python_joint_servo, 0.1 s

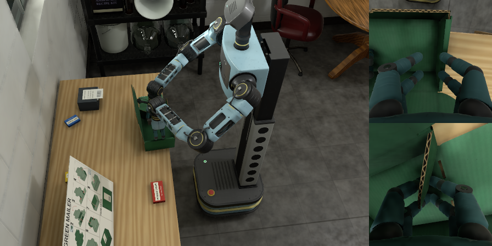R joints 36 22 -61 83 38 -77 157, 473 -79 799, 14 9 -99, -28 -95 -12, 0, tips 19 -9 129, 19 3 127, -19 4 129, -19 -5 130. L joints 52 28 -73 93 56 -90 -26, 445 92 874, 0 2 -100, -7 100 2, 27, tips 19 22 130, 19 -21 131, -19 -21 131, -19 22 130. Torso joints 777. Base. Camera 469 1278 2395, -8 -63 -77, -99 12 1
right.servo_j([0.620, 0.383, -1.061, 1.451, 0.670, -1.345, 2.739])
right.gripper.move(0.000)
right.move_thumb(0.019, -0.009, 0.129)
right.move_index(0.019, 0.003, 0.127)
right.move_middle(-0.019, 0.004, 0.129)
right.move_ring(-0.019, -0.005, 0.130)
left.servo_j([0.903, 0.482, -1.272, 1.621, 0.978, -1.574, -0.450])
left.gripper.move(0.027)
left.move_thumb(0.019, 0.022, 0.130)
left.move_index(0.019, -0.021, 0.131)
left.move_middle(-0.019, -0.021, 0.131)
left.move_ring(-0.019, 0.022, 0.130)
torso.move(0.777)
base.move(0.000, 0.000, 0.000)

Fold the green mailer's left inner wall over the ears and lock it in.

right.servo_j([0.622, 0.374, -1.065, 1.417, 0.684, -1.338, 2.714])
right.move_thumb(0.018, 0.014, 0.115)
right.move_index(0.019, -0.027, 0.105)
right.move_middle(-0.019, -0.030, 0.102)
right.move_ring(-0.019, 0.031, 0.101)
left.servo_j([0.891, 0.484, -1.273, 1.606, 0.978, -1.545, -0.463])
left.gripper.move(0.012)
left.move_thumb(0.019, 0.017, 0.129)
left.move_index(0.019, -0.011, 0.128)
left.move_middle(-0.019, -0.012, 0.128)
left.move_ring(-0.019, 0.012, 0.128)
torso.move(0.775)
